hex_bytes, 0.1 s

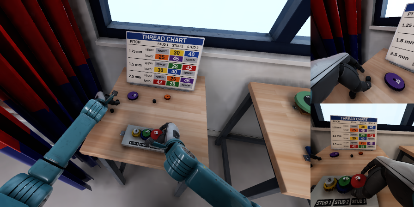R 11 534 285, -52 79 33, 54 0 84, 34, tips 16 12 125, 15 79 126, 7 45 63. L -205 550 483, 42 76 50, 77 0 -64, 20, tips 15 -23 124, 16 -72 125, 6 -43 74. Base. Head -4 50. Camera 1331, 0 77 64, 100 0 0

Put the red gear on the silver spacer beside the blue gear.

8218017D18008008009E78017E38017FF81C8028008008008027FF83D800800800DAB800800800800800800800800800800800800800800
